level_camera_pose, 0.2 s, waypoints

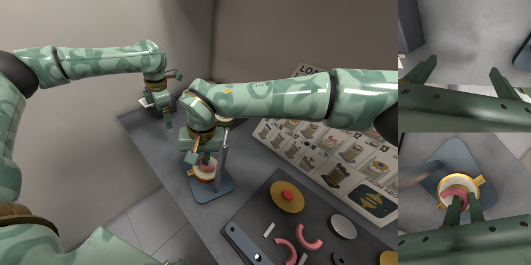R 7 379 251, 1 100 0, -100 1 1, 17. L -135 358 434, -1 100 1, 49 1 -87, 102. Base. Camera 455, 0 72 70, 100 0 0
R502595313501600500400501501017 L466589358499600501549501413102 B500500500

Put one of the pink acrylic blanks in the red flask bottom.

R501597313501600500400501501010 L466589359
